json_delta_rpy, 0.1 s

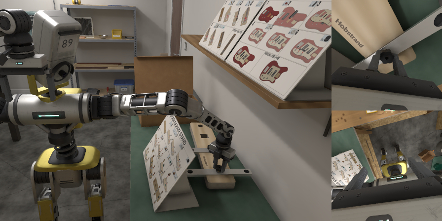R 278 22 512, 0 0 -100, 0 -100 0, 110. L 124 720 72, 0 0 -100, 80 60 0, 32. Base. Camera 975 318 783, -90 14 -42, 14 99 4

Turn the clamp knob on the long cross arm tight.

{"left": {"grip": 0.40}}
